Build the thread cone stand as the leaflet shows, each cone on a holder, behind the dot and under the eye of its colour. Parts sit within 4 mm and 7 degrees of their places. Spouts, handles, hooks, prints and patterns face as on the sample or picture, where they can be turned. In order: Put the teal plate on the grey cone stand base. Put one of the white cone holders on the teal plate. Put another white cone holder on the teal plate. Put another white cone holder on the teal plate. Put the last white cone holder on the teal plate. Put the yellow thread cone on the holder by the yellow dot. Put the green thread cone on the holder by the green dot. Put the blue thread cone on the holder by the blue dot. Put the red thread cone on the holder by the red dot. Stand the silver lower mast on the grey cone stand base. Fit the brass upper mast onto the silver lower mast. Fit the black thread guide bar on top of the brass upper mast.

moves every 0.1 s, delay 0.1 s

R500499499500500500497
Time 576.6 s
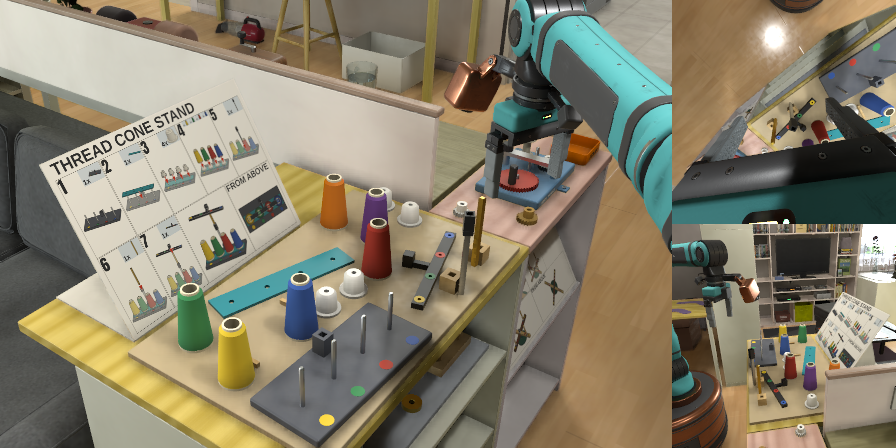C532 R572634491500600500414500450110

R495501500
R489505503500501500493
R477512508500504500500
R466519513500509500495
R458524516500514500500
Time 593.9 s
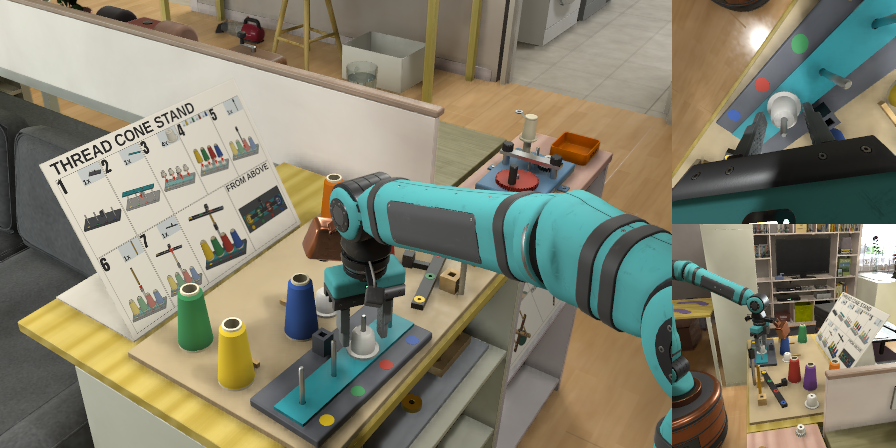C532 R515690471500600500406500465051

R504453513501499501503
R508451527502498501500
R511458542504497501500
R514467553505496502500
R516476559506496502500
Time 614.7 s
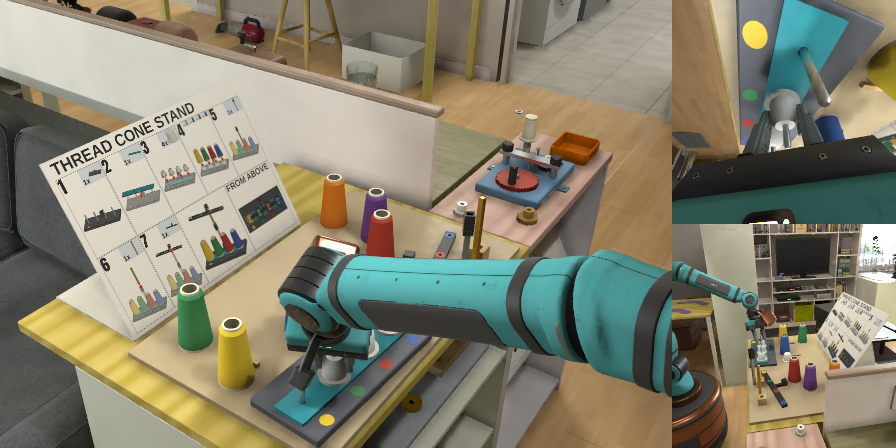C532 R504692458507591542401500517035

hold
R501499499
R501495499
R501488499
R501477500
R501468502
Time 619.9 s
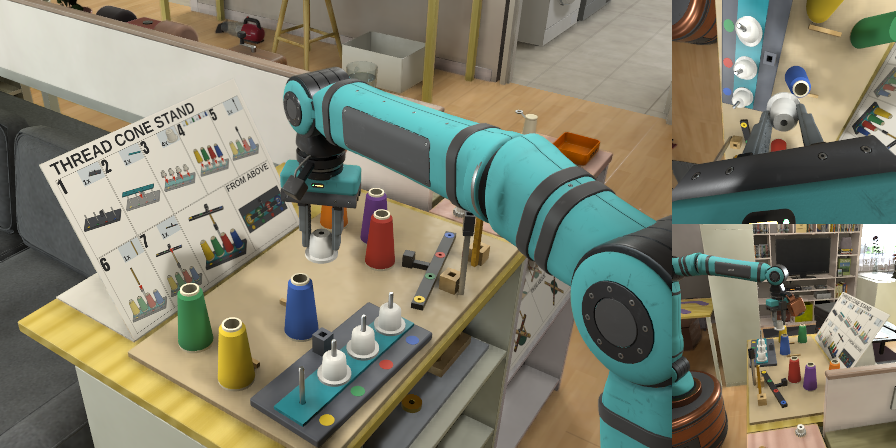C532 R498658486500600500401500517035

R492504437
R492511437
R493516438
R493519440
R494522446
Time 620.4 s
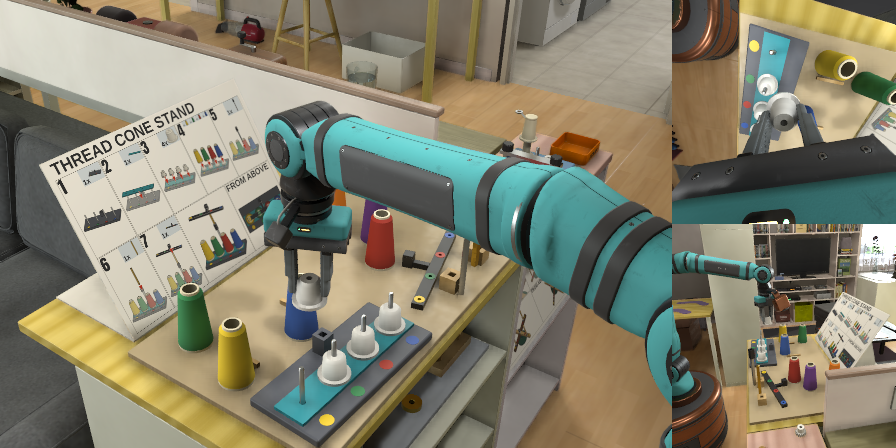C532 R495662459500600500401500517035

R494523454
R497522468
R498519482
R500511493
hold
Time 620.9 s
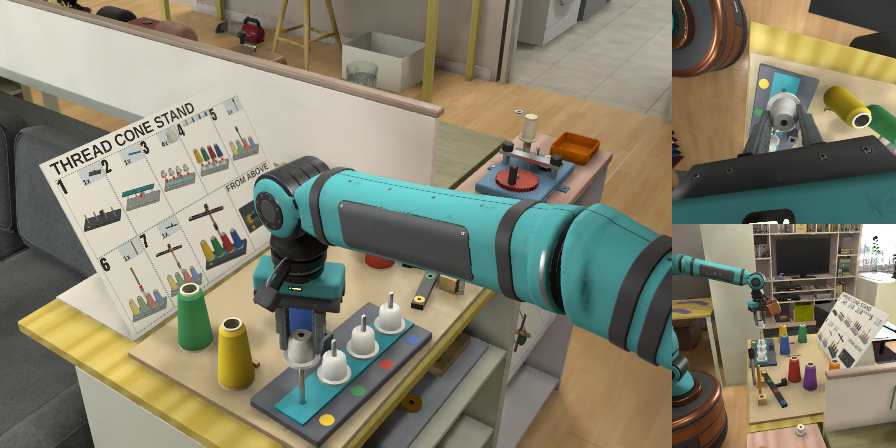C532 R493672443500600500401500517035

R501500499
hold
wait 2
R501503500
R501507500
R501511500
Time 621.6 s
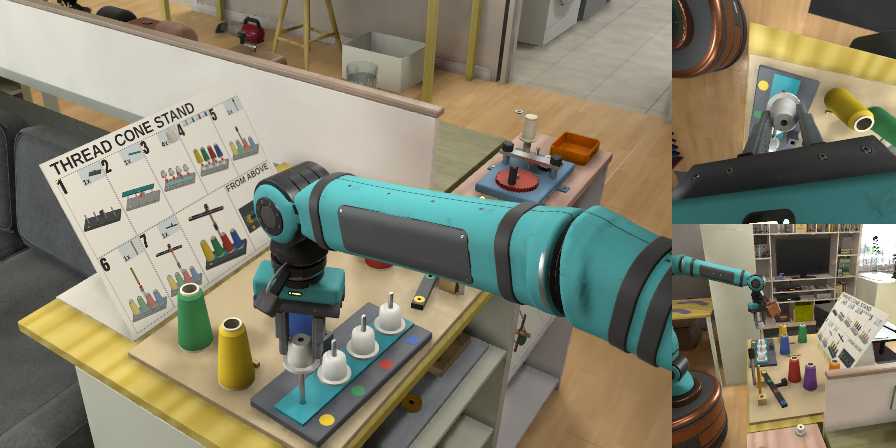C532 R493673443500600500401500517035

R501512499
R501517499
R501524499
R501532499
R500535500
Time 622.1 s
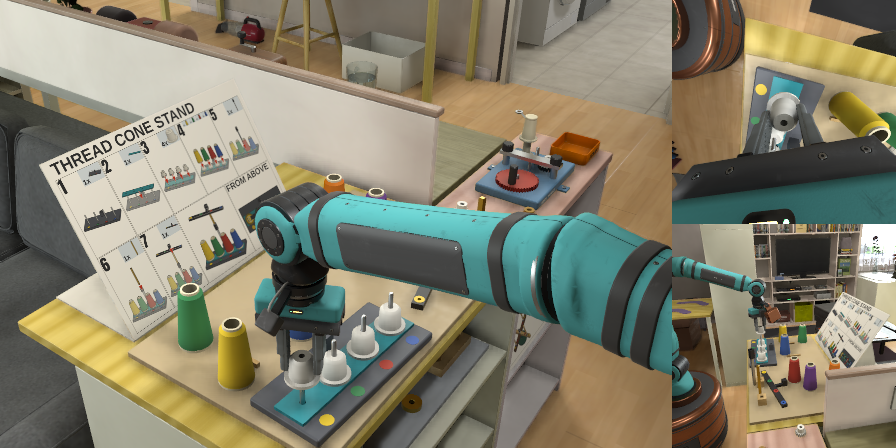C532 R493681443500600500401500517035

R500530500
R500521500
R501510499
hold
hold
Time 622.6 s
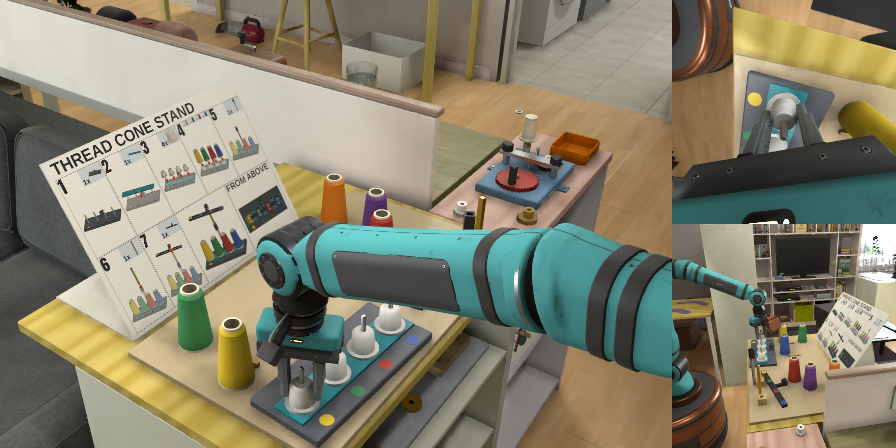C532 R493692443500600500401500517035

hold
R501499500500500500517
hold
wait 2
R500497499
R500491499
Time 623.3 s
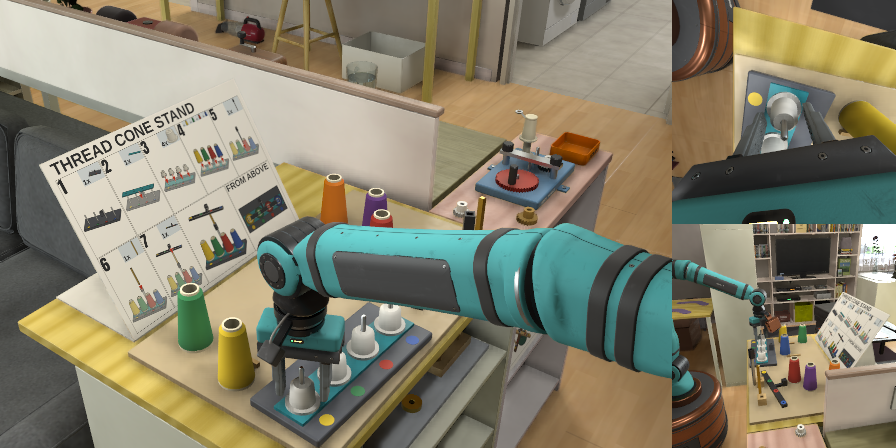C532 R493692443500600500401500517052

R500482500500500500504
R499468501
R496457503500500500506
R485453510
R473457518500500500503
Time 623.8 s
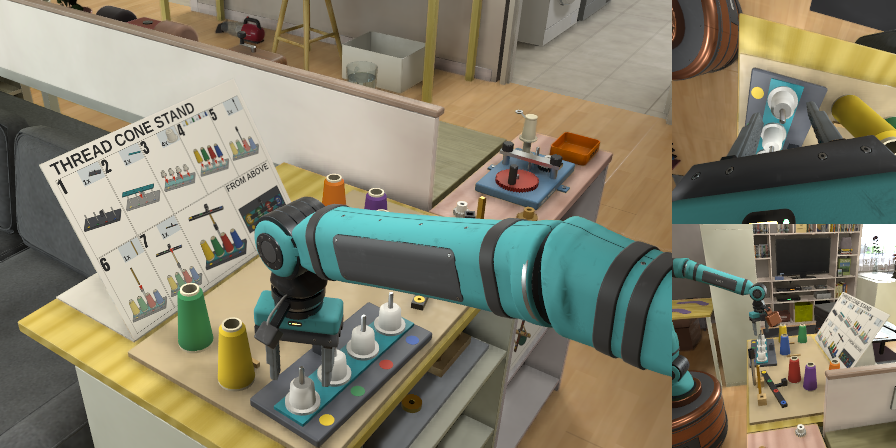C532 R492683443500600500401500517062

R460468527
R454477532
R454486532
R458492529
R470499521
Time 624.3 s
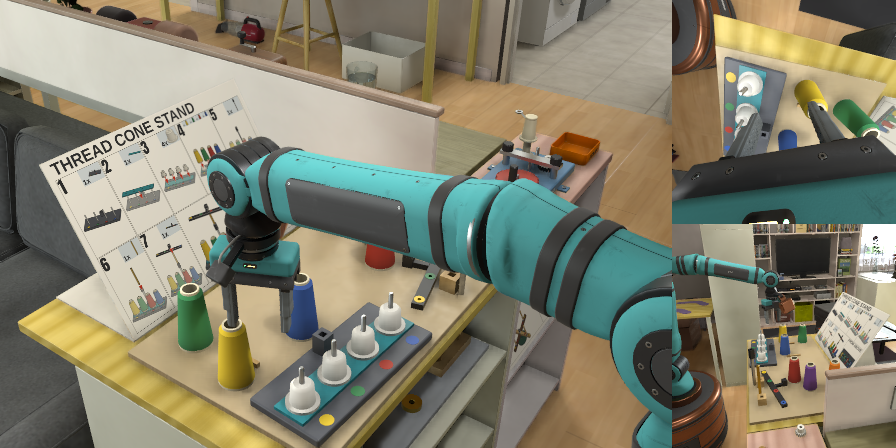C532 R476669454500600500401500517065

R481504513
R493505505
hold
hold
R501499500
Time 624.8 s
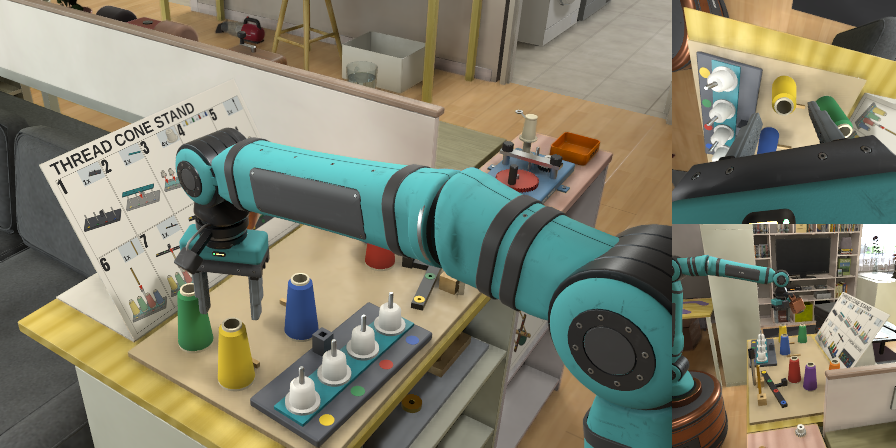C532 R467670460500600500401500517065

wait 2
R501505500
R501511499
R501521499
R501526499
R501526500
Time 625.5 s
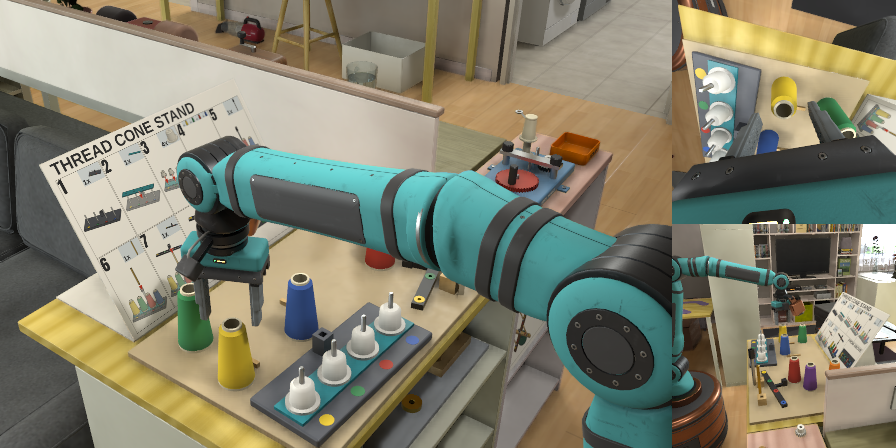C532 R467674460500600500401500517065

R501521500
R501511500
hold
hold
R501498499500500500471
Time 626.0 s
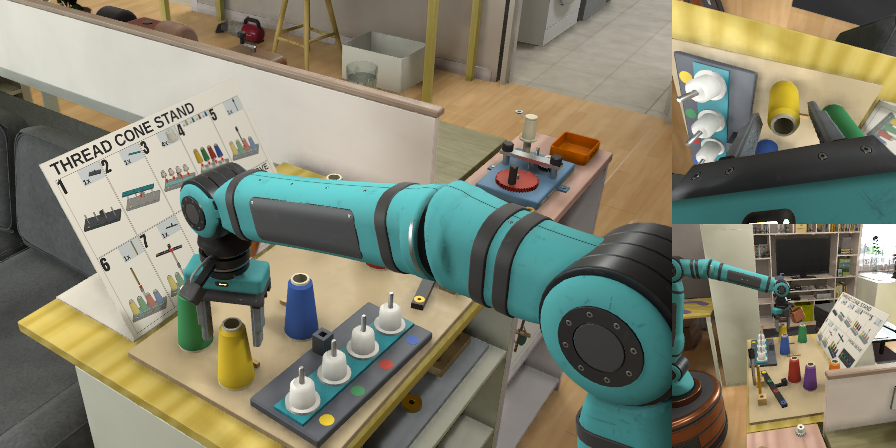C532 R467682460500600500401500517065

hold
hold
R501499500
R501498500
R501490500500500501491
R502480499
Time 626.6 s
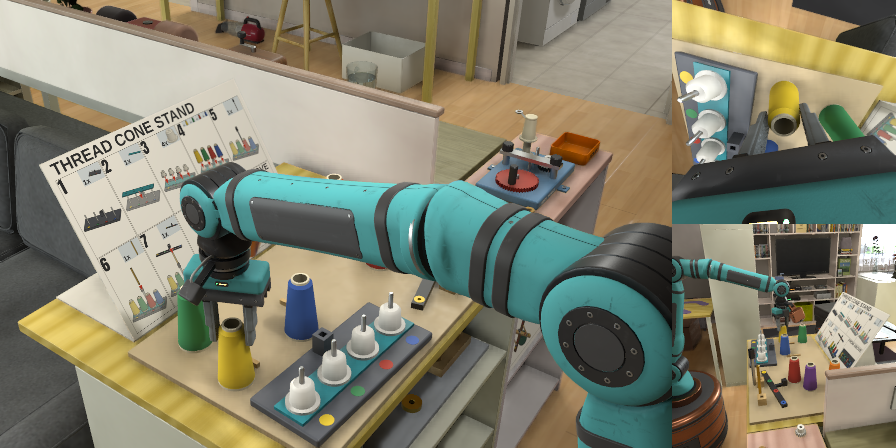C532 R467682460500600500401500517042

R507463496
R514452491
R524447484
R534449476
R543457470
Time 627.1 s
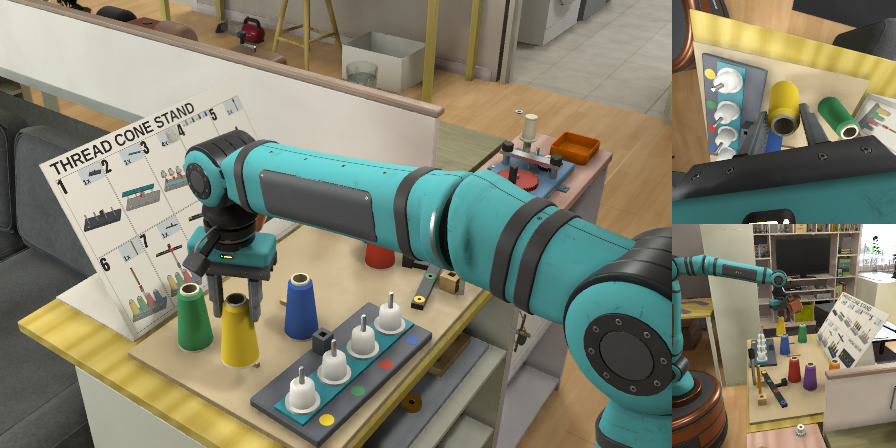C532 R470667458499600500401499517042

R547465468
R545478470
R538489475
R526503483500500499500
R514510490
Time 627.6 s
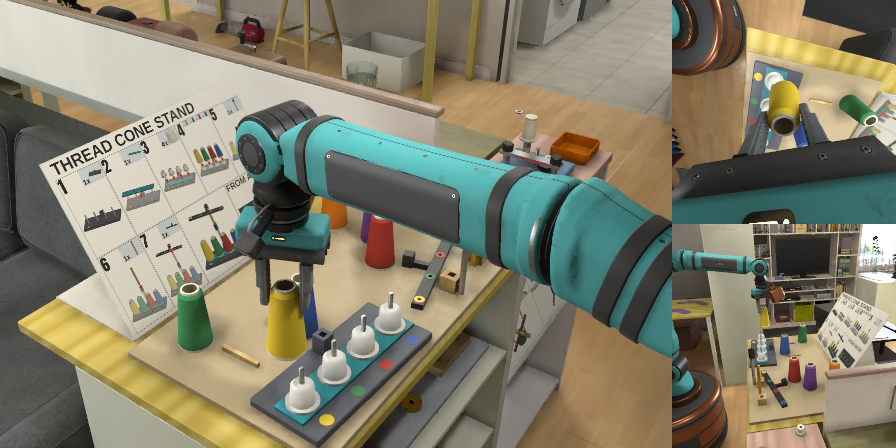C532 R489654445499600500401499517042

R505510496
hold
R501499499
hold
hold
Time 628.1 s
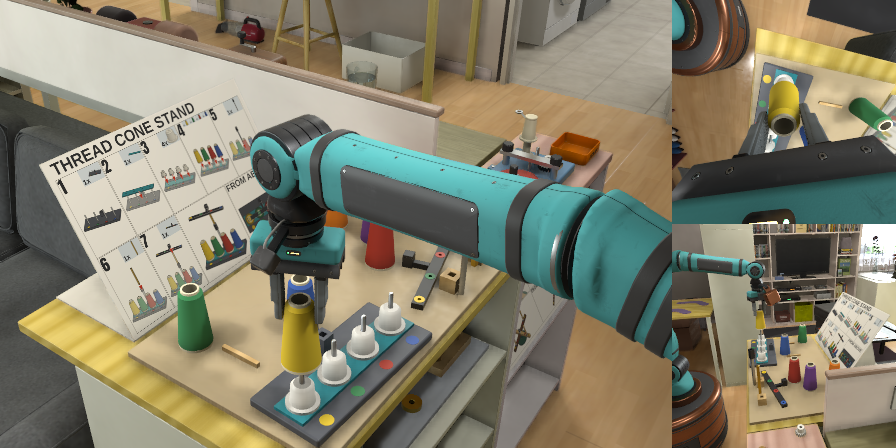C532 R493657443500600500401500517042

hold
R501506500
R501513500
R501524500
R501530499
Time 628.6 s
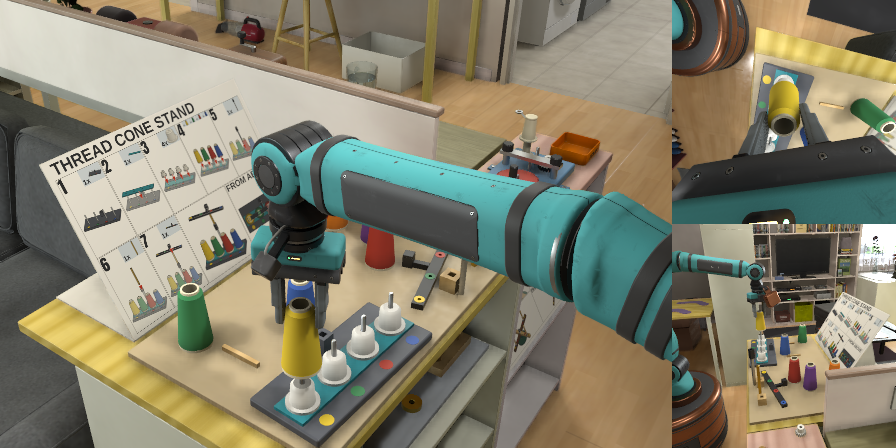C532 R493660443500600500401500517042

R501533499
R501533499
R501525499
R501517499
R501507499
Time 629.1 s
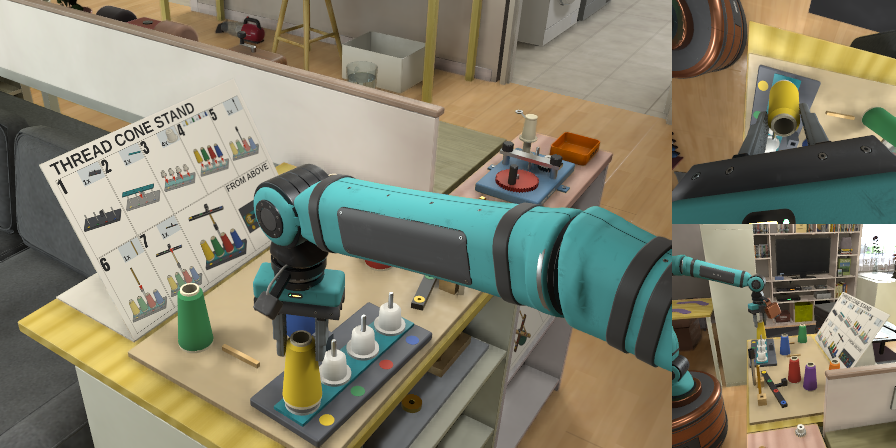C532 R493674443500600500401500517042

hold
R500499500
hold
hold
R501499500500500500516
hold
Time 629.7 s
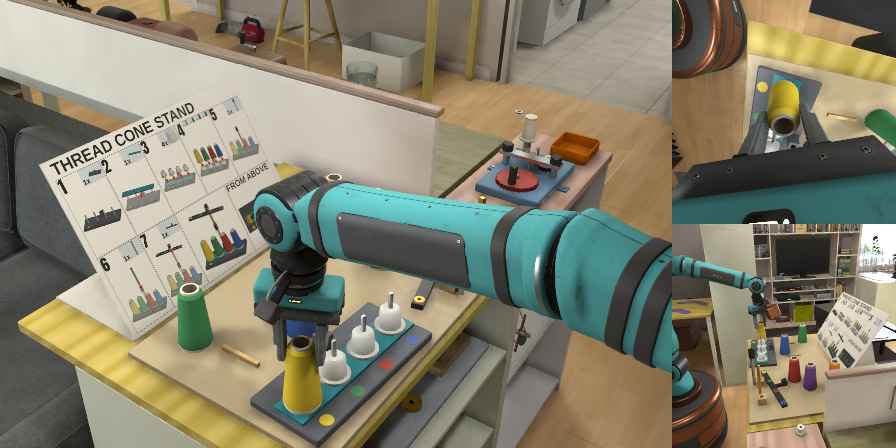C532 R493676443500600500401500517043

hold
R501499499
R501495499
R500488499
R500478499
R500469500
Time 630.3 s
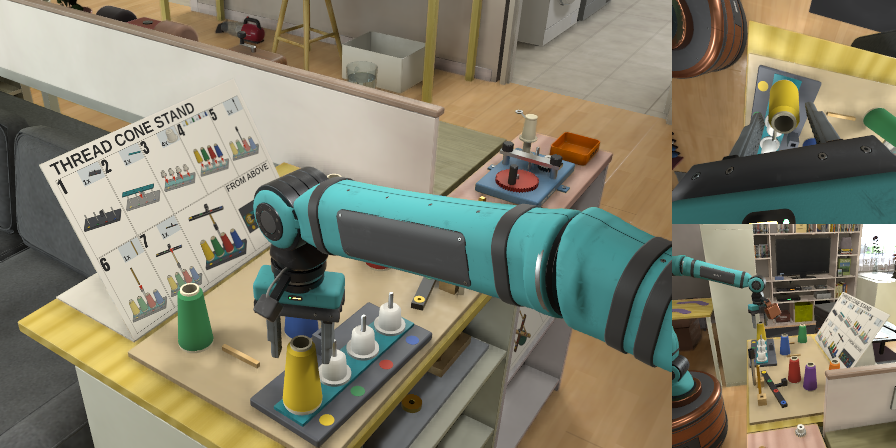C532 R492674443500600500401500517058

R496467504
R488470511
R476479521500500500503
R465486530
R458493537500500500503
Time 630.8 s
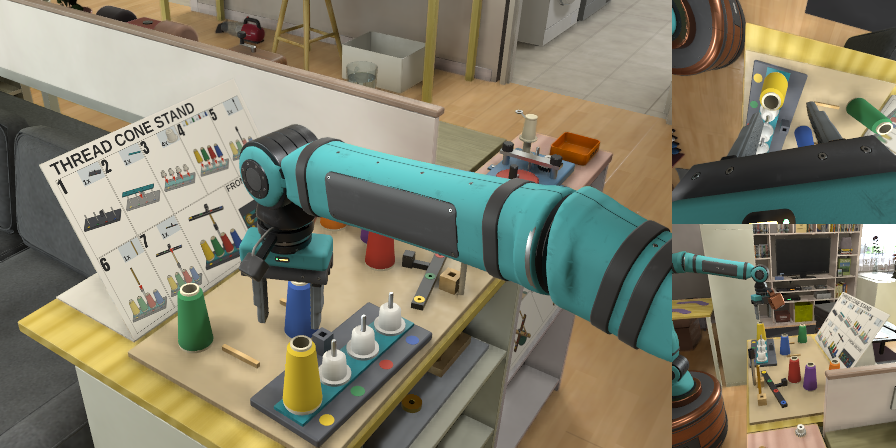C532 R487662447500600500401500517061

R455497539
R454500540
R454502540
R454504540
R455507539
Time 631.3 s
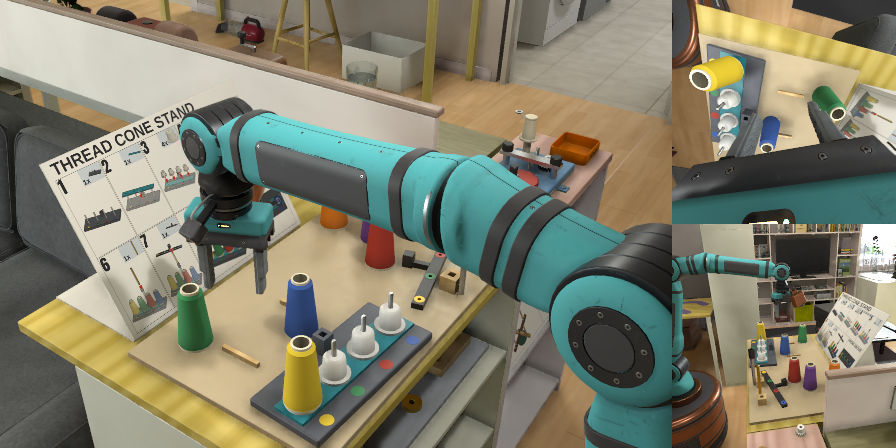C532 R466661465501600500401501517064

R458510537
R462514533
R471517525
R482517515
R493513507
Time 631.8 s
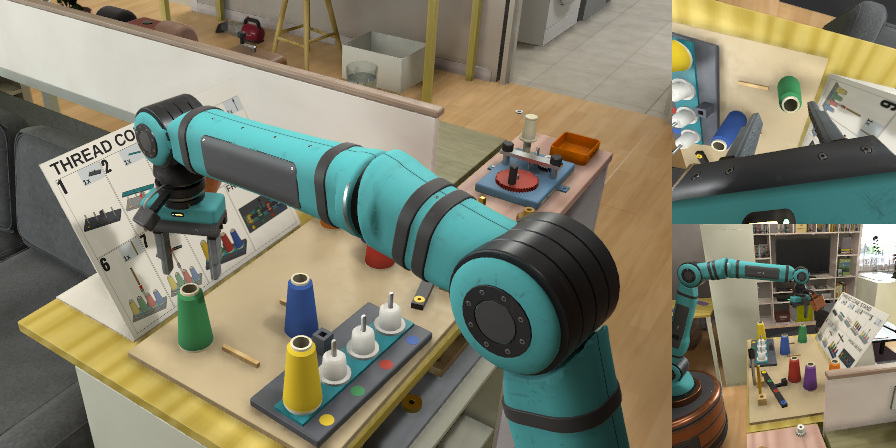C532 R449667480501600500401501517064

hold
hold
hold
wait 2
R501505499
R501512499
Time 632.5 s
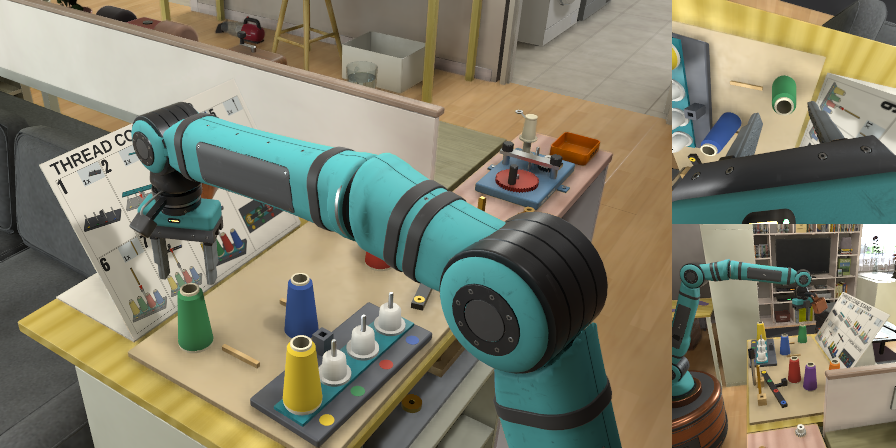C532 R448670481500600500401500517064

R501522500
R501526500
R501525500
R501520499
R501511499
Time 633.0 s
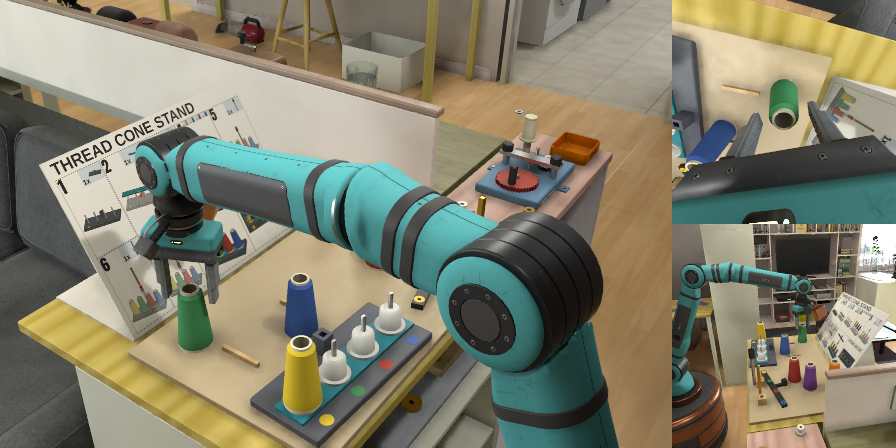C532 R448680481500600500401500517064

hold
hold
R501498500500500501471
hold
hold
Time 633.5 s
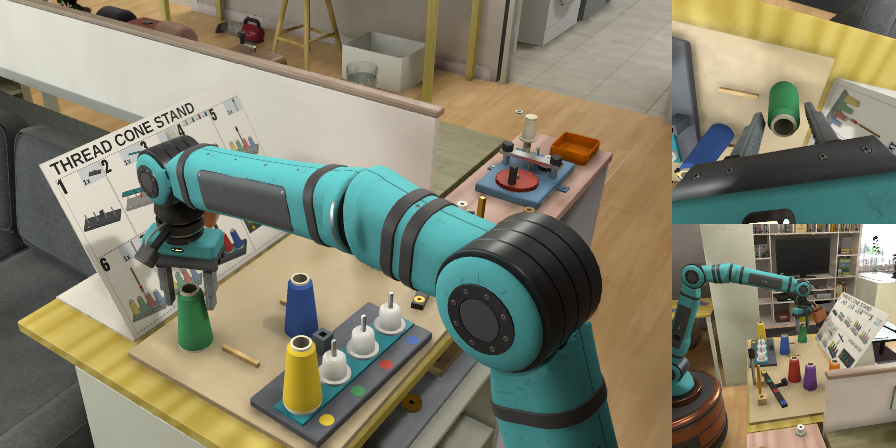C532 R448682481500600500401500517045

hold
R502497500
R503491499
R506482498500500500490
R516472493
R529465487
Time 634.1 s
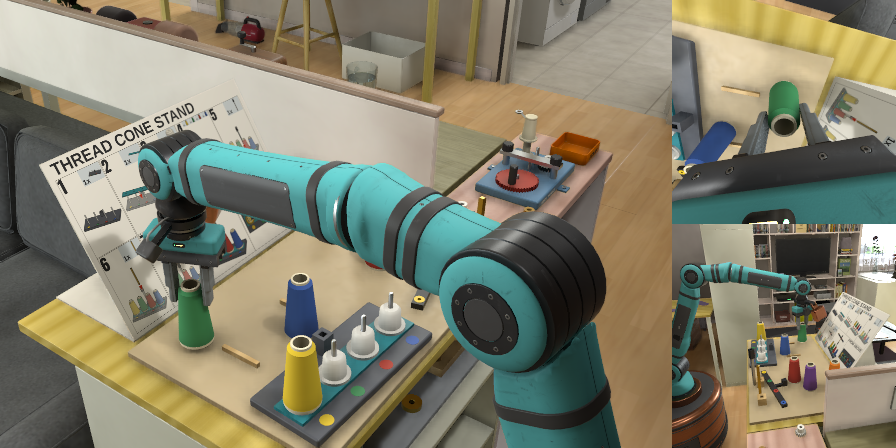C532 R449679480500600500401500517042

R542464481
R550465478
R554470477
R556472476
R556474475
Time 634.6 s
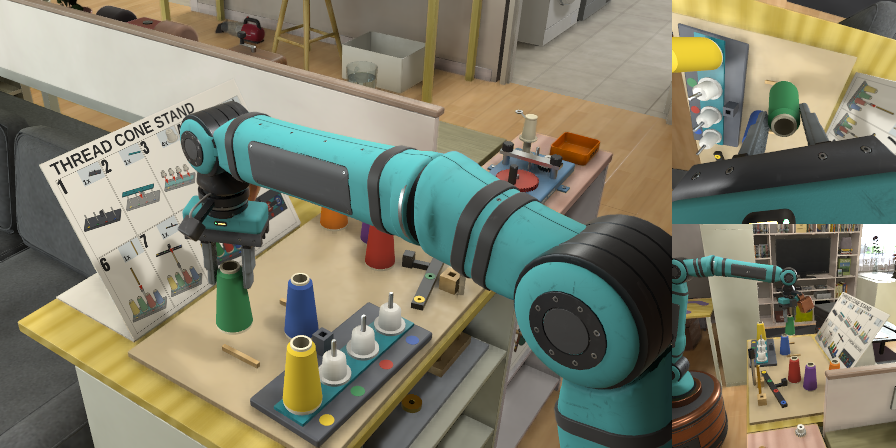C532 R468665472499600500401499517042

R557475475
R557477475
R557480475
R553486477
R546493480
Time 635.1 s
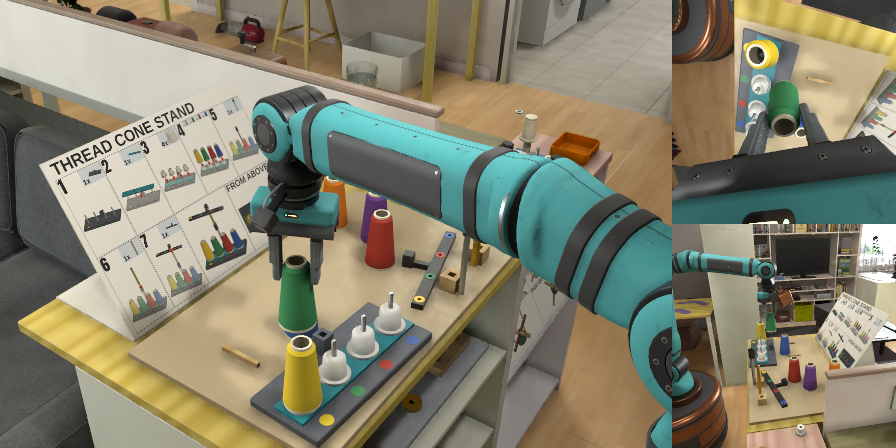C532 R493656461499600500401499517042

R531502486
R518508492
R507508496
hold
hold
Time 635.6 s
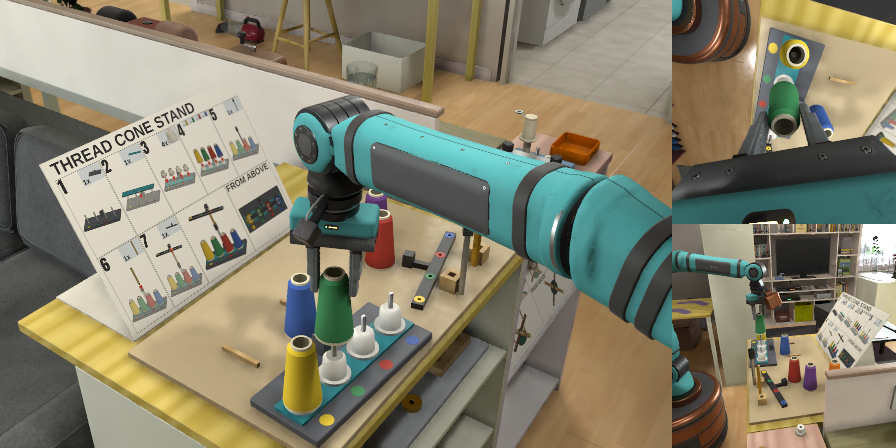C532 R504657457500600500401500517042

hold
hold
R501505500
R501513499
R501524499
R500530499
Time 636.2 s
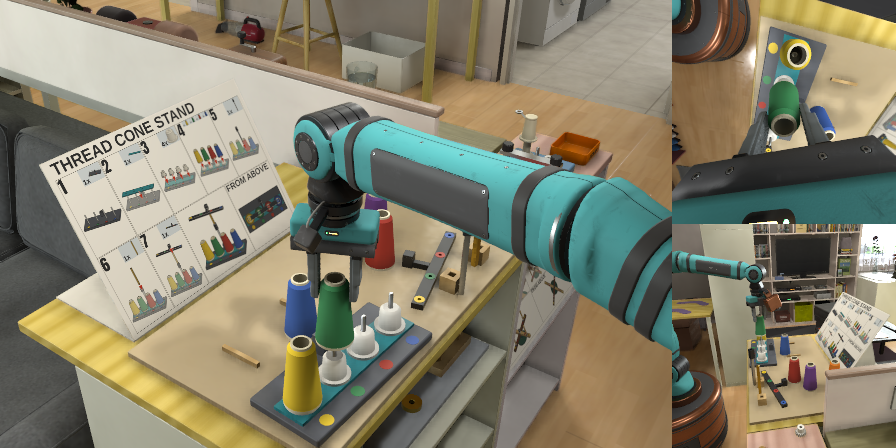C532 R504661457500600500401500517042

R500533499
R500533500
R501526499
R501517500
R501507499
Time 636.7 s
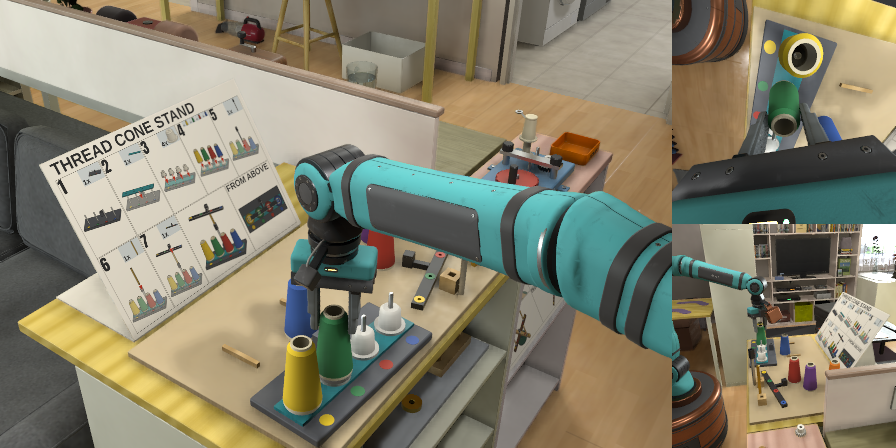C532 R504675457500600500401500517042

hold
hold
hold
R501499499500500500515
hold
hold
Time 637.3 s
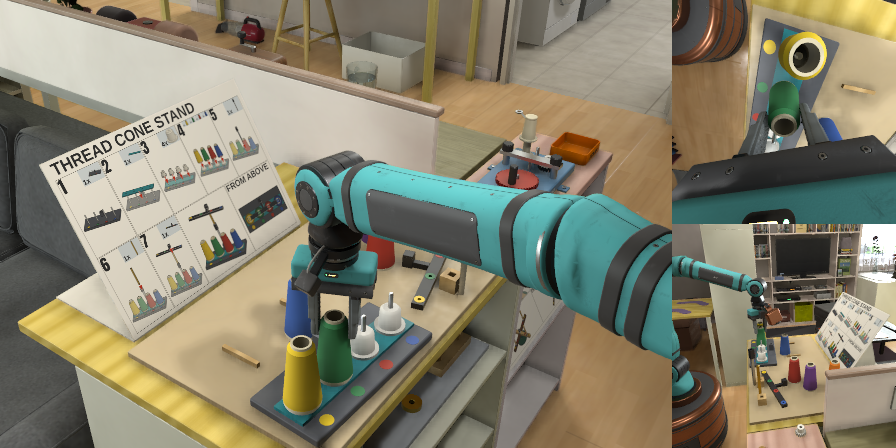C532 R504676457500600500401500517050

hold
R500495500
R500489500
R500478500
R501468500
R499464505500500500503
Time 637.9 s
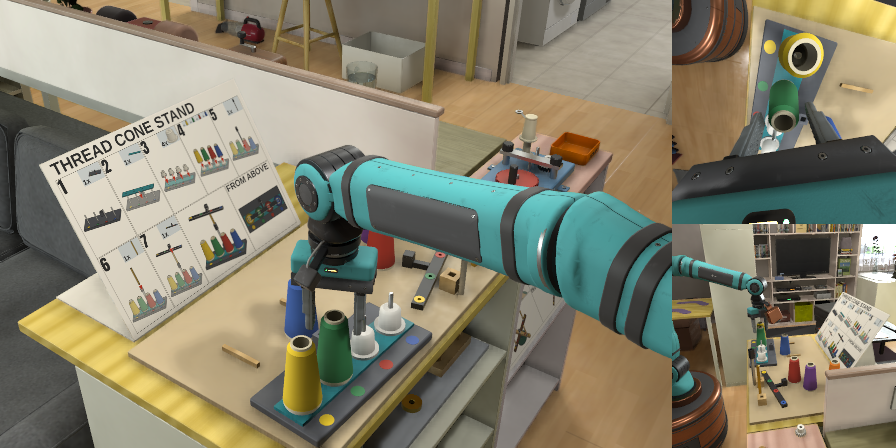C532 R504673457500600500401500517057

R495468513
R489478527500500500503
R483488540
R479496549
R477504553
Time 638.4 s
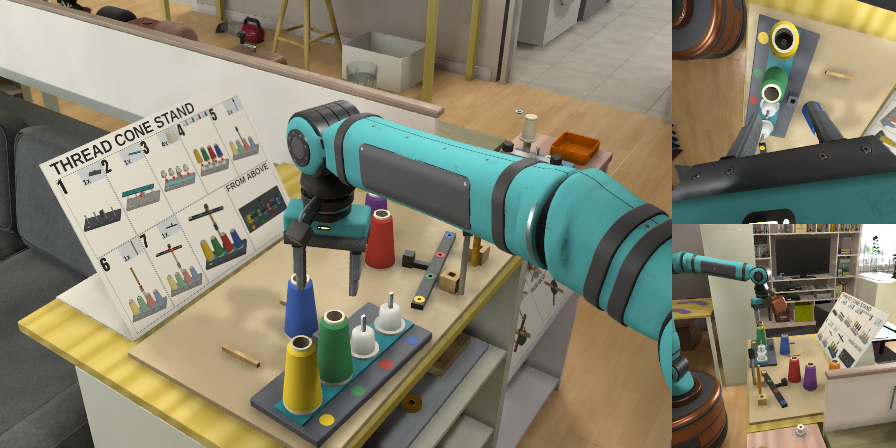C532 R500661465500600500401500517063

R479510550
R482517544
R487520532
R493519518
R497514507
